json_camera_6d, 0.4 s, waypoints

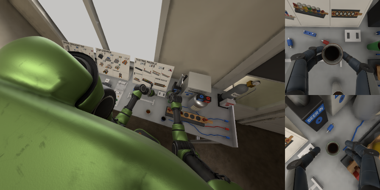R 300 24 961, 38 18 91, 54 75 -38, 63, tips 0 -41 146, 12 40 147, -12 40 147. L 86 -19 959, 17 2 98, 92 35 -17, 40, tips 0 29 145, 12 -29 146, -12 -28 146. Base. Camera 990, 0 -45 -89
{"right": {"position": [0.300, 0.024, 0.961], "rotation": [0.749, -0.636, -0.186, 0.542, 0.750, -0.378], "gripper": 0.063, "thumb": [0.000, -0.041, 0.146], "index": [0.012, 0.040, 0.147], "middle": [-0.012, 0.040, 0.147]}, "left": {"position": [0.086, -0.019, 0.959], "rotation": [0.346, -0.938, -0.039, 0.922, 0.347, -0.171], "gripper": 0.040, "thumb": [0.000, 0.029, 0.145], "index": [0.012, -0.029, 0.146], "middle": [-0.012, -0.028, 0.146]}, "base": [0.000, 0.000, 0.000]}

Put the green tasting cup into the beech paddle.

{"right": {"position": [0.300, 0.030, 0.974], "rotation": [0.750, -0.634, -0.189, 0.541, 0.753, -0.374], "gripper": 0.064, "thumb": [0.000, -0.041, 0.146], "index": [0.012, 0.040, 0.147], "middle": [-0.012, 0.040, 0.147]}, "left": {"position": [0.086, -0.019, 0.959], "rotation": [0.346, -0.937, -0.040, 0.922, 0.348, -0.170], "gripper": 0.025, "thumb": [0.000, 0.021, 0.144], "index": [0.012, -0.022, 0.145], "middle": [-0.012, -0.020, 0.145]}, "base": [0.000, 0.000, 0.000]}
